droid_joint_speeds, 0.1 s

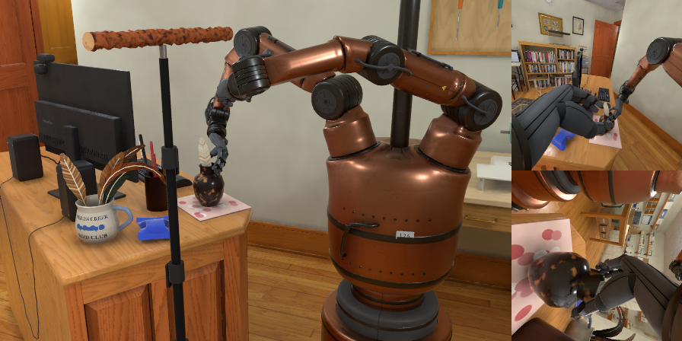R joints 109 39 2 93 -136 -76 -37, 39 -580 127, 60 -31 -74, 44 90 -2, 78, tips 13 -6 104, 17 85 106, 3 85 105, -11 85 102. L joints -48 76 -2 40 -122 -86 144, 269 -363 401, -85 0 -52, 7 99 -12, 28, tips 13 -19 105, 18 -60 105, 3 -60 105, -10 -60 103. Torso joints 174. Camera 1413 154 598, -88 -37 -30, -38 92 -1

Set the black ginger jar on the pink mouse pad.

[0.12, -0.22, -0.07, 0.15, -0.06, -0.17, -0.07, 0.03, 0.000, 0.000, 0.000, 0.000, 0.000, 0.000, 0.000, 0.000, 0.000, 0.000, 0.000, 0.000, 0.00, -0.01, 0.00, 0.01, 0.00, 0.00, 0.00, 0.65, 0.000, 0.000, 0.000, 0.000, 0.000, 0.000, 0.000, 0.000, 0.000, 0.000, 0.000, 0.000, 0.000]
